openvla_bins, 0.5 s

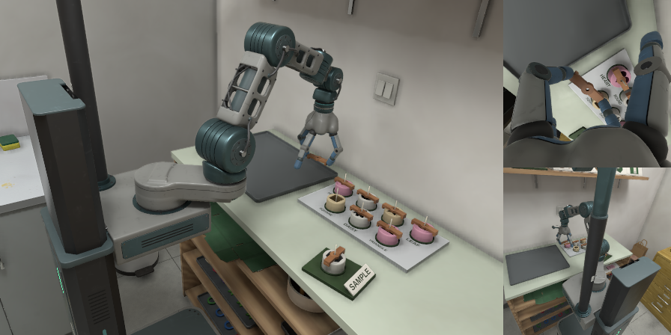R 217 -37 1313, -3 88 47, 73 34 -59, 71, tips 0 -45 157, 112 0 148, 0 45 158, -111 0 148. Base. Camera 713, 3 -88 -47

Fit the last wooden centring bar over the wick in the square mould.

163 168 66 126 156 142 89 128 128 128 128 128 128 128 128 128 128 128 128 128 128 128
